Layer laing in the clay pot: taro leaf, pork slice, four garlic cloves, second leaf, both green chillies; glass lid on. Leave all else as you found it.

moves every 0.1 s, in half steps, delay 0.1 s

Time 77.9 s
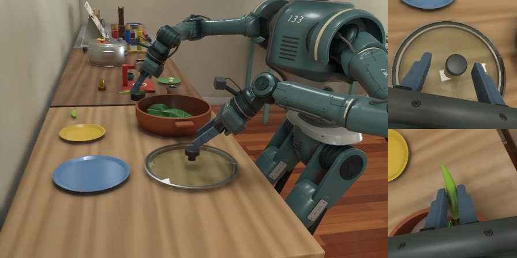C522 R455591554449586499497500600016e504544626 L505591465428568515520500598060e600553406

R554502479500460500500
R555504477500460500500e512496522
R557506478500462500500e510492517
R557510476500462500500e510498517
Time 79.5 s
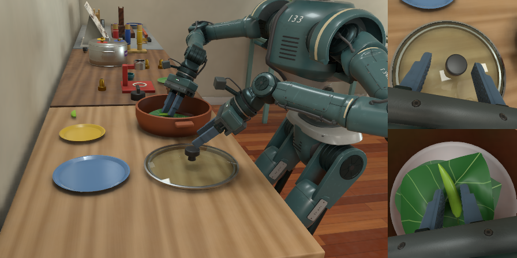C522 R483606543461586467435500576023e511550635 L505591465428568515520500598060e600553406

hold
hold
hold
hold
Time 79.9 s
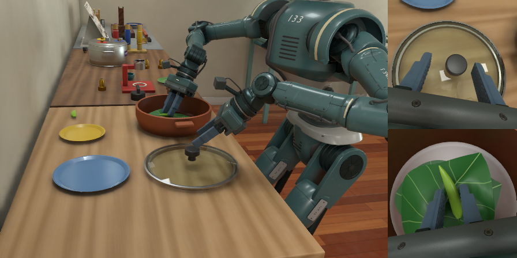C522 R483606543461586467435500576023e511550635 L505591465428568515520500598060e600553406

R499470502499500502500
R492442503
R461434512496498505500e504464517
R428448523493498508540e513468527
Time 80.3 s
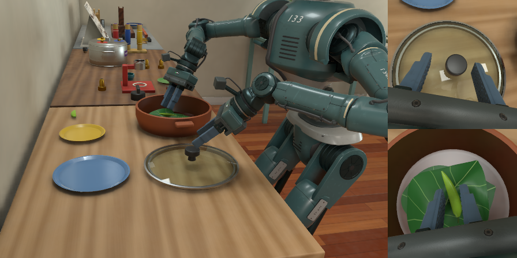C522 R482599543460585466435500576023e511547636 L505591465428568515520500598060e600553406

R402464534489496511540e519474532
R392478536488496513539
R391488535488496513500
R389494535486496514500
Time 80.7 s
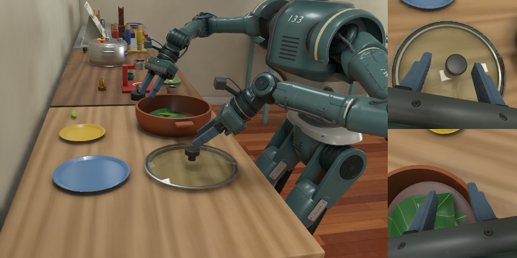C522 R461592550455579459433500574049e514542641 L505591465428568515520500598060e600553406

R388496536485496516500
R388496536485496516500
R389498535488494514500
R389504535488494514500
